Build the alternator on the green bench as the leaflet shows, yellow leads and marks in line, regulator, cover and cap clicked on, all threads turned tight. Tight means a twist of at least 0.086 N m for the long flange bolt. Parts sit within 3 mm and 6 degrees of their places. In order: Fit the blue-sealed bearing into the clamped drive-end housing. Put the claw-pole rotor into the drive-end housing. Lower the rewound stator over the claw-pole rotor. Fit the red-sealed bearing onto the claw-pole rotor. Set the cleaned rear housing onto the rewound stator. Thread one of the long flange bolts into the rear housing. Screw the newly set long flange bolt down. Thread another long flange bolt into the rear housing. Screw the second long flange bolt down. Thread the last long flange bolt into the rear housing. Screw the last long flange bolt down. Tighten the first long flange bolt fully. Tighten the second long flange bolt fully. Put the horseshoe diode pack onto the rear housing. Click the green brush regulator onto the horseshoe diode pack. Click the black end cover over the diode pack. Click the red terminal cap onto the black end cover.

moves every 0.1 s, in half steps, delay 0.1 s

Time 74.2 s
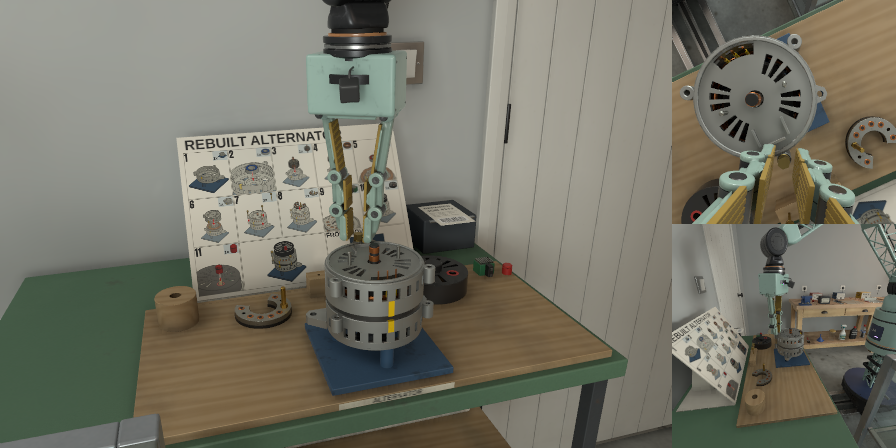C521 R507569437500600500405500530022e562435345

R500500500500502500478
hold
hold
hold
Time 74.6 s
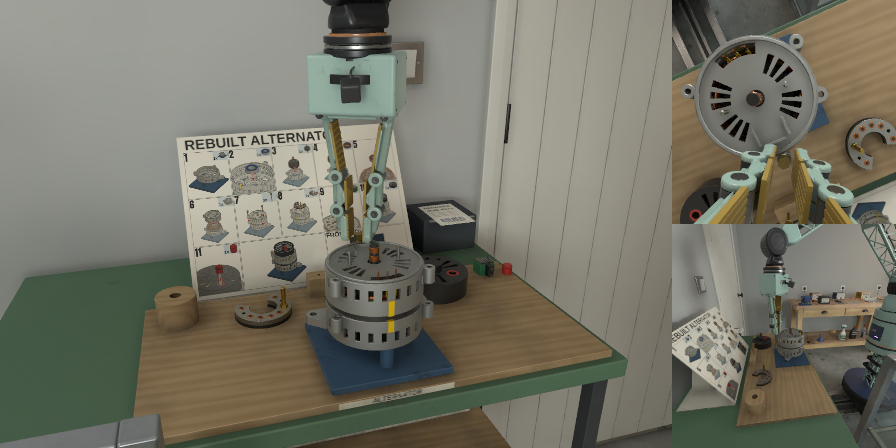C521 R507569437500600500405500530014e562435344

hold
R500498500500522500500
R500498500500554500500
R500500500500574500500
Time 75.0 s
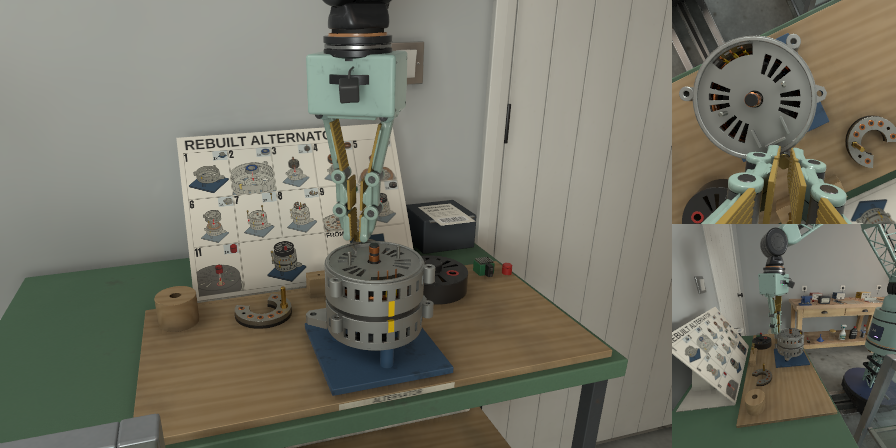C521 R507570437500600500407500537010e562435344

R500500500500580500500
R500498500500580500500
R500498500500580500500
R500500500500580500500
